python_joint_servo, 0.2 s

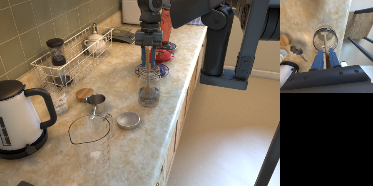R joints 78 88 -90 132 95 -85 -46, 661 -82 197, -3 16 -99, -98 -19 0, 22. Torso joints 457. Camera 419 726 621, 27 -79 -55, -95 -32 -1
arm.servo_j([1.361, 1.528, -1.570, 2.313, 1.658, -1.483, -0.811])
arm.gripper.move(0.022)
torso.move(0.457)

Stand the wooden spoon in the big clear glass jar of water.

arm.servo_j([1.378, 1.539, -1.548, 2.301, 1.684, -1.495, -0.838])
